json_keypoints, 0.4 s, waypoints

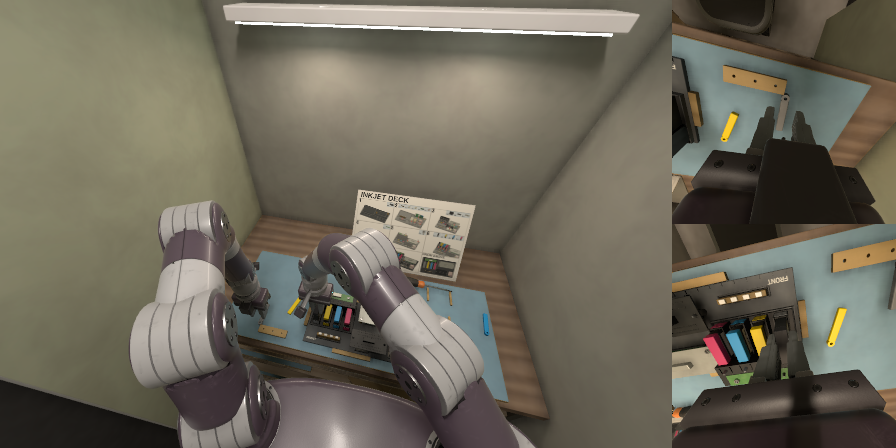R 383 143 86, 0 0 -100, 4 100 0, 15. L 340 330 69, 0 0 -100, -1 100 0, 28. Base. Camera 22 17 836, 70 13 -70, 18 -98 0
{"right": {"points": [383.3, 142.6, 205.8, 382.6, 125.6, 85.8, 384.1, 160.2, 85.9]}, "left": {"points": [340.1, 329.7, 188.8, 339.8, 353.7, 68.8, 340.2, 305.9, 68.8]}, "base": [0.0, 0.0, 0.000]}

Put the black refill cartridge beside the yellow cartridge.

{"right": {"points": [382.6, 142.3, 194.8, 382.2, 132.6, 74.8, 383.1, 152.6, 74.9]}, "left": {"points": [340.5, 329.7, 188.6, 340.2, 354.0, 68.7, 340.5, 305.6, 68.6]}, "base": [0.1, 0.0, 0.000]}
